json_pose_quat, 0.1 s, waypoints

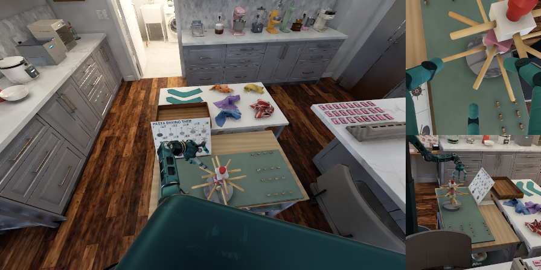R 163 -488 272, -56 -9 -83, 25 93 -27, 98, tips 0 -58 153, 49 29 153, -50 29 153. Base. Head -75 50. Camera 50 -75 1003, 16 -62 -77, -97 -25 0
{"arm": {"position": [0.163, -0.488, 0.272], "rotation": [0.279, -0.161, -0.942, 0.098], "gripper": 0.098, "thumb": [0.000, -0.058, 0.153], "index": [0.049, 0.029, 0.153], "middle": [-0.050, 0.029, 0.153]}, "base": [0.000, 0.000, 0.000], "head": [-1.314, 0.872]}

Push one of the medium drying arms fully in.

{"arm": {"position": [0.164, -0.490, 0.263], "rotation": [0.282, -0.160, -0.940, 0.106], "thumb": [0.000, -0.057, 0.153], "index": [0.050, 0.029, 0.153]}, "head": [-1.309, 0.872]}
